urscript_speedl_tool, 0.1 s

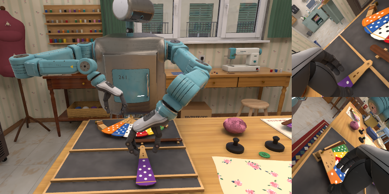R -141 301 747, -2 100 -5, 99 1 -14, 42, tips 15 18 125, 21 75 126, 4 75 126. L -6 328 491, 0 100 1, 100 0 3, 42, tips 15 -18 124, 21 -75 125, 4 -76 125. Base. Camera 385, 0 30 95, 100 1 0

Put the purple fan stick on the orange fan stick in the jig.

speedl(in_tool([0.012, -0.056, -0.009, -0.04, 0.03, -0.71]), a=5) # right
rq_move(142) # right
set_thumb([0.000, 0.000, 0.000]) # right
set_index([0.000, 0.000, 0.000]) # right
set_middle([0.000, 0.000, 0.000]) # right
speedl(in_tool([0.000, 0.000, 0.000, 0.00, 0.00, 0.00]), a=5) # left
rq_move(141) # left
set_thumb([0.000, 0.000, 0.000]) # left
set_index([0.000, 0.000, 0.000]) # left
set_middle([0.000, 0.000, 0.000]) # left
set_base([0.000, 0.000, 0.00])
